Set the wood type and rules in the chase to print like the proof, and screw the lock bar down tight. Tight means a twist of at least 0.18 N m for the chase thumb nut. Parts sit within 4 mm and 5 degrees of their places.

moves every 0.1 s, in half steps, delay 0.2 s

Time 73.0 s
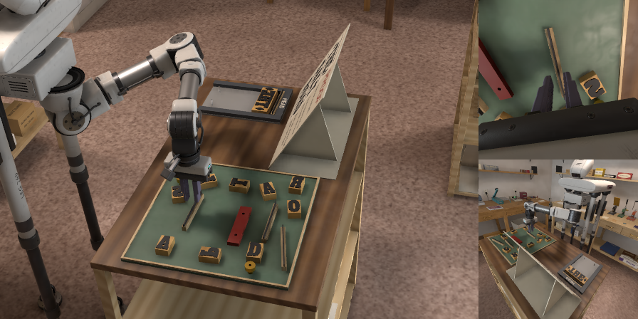C538 R457795589500600500404500528018e451735679

R500526500
R500520500
R501514502
hold
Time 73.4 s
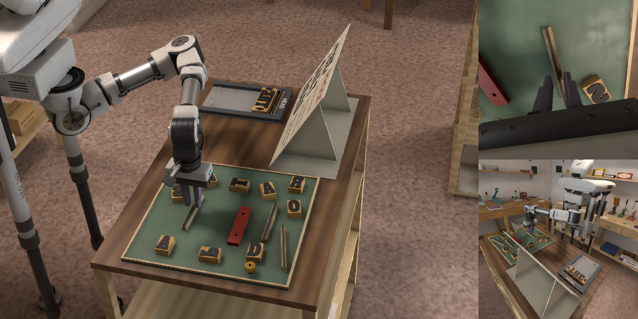C538 R457800589500600500404500529018e452738679

R500502500
R500500500500500500482
hold
hold
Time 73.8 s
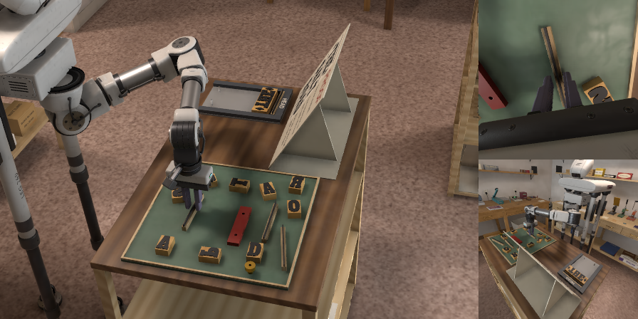C538 R457802589500600500404500529018e452738679

hold
hold
hold
R500490500
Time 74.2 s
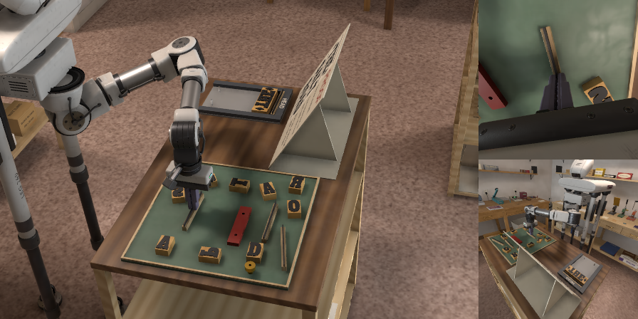C538 R457802589500600500404500529002e452739679

R500480500
R501468502
R501458506
R506456521
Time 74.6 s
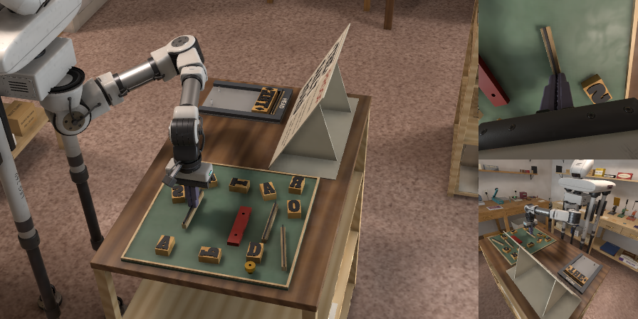C538 R457799589500600500404500529002e452738679

R513462545
R524476575
R533490602
R539498623
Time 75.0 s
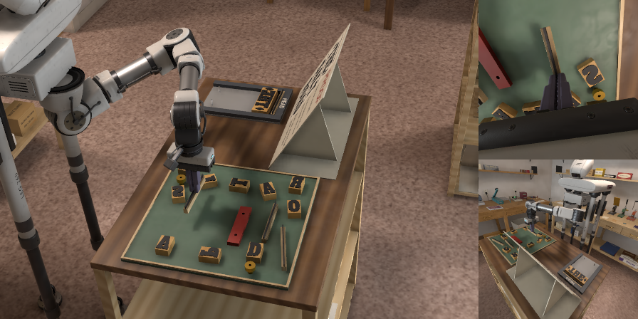C538 R459790596500600500404500529002e448734684

R543500635
R543500640
R546500640
R546500640
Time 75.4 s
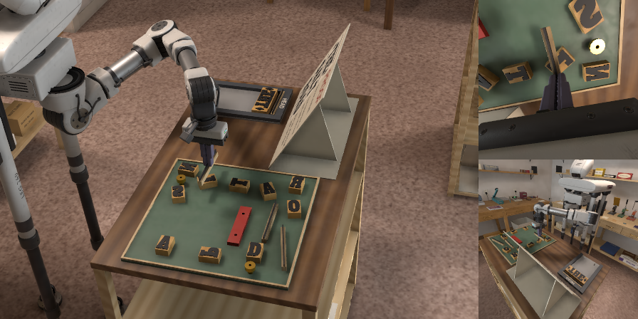C538 R467790623500600499404500529002e435737704

R544500641
R544500641
R546500640
R545500639
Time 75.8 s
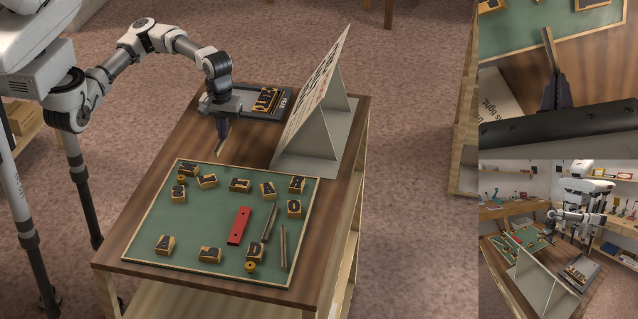C538 R477790653500600499404500529002e419742719

R545502639
R546506640
R547508640
R544512632
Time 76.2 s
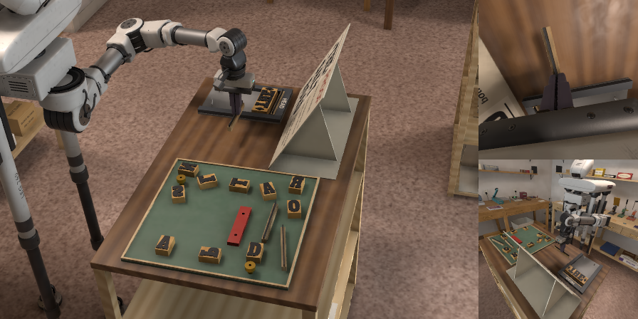C538 R486790683499600499404500529002e409745726

R540514625504500498500
R535514601
R526512574
R517510543
